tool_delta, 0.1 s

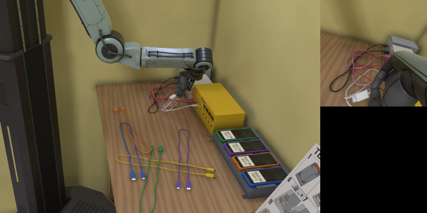R 111 726 1396, -29 96 -1, 8 4 100, 0, tips 20 51 128, 25 64 131, 8 55 76, -13 52 68. Base. Camera 830, 2 49 87, 100 -5 0

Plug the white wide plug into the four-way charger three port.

R513527494492503527500t505518488i504481486m500499500r500500499 B500500500
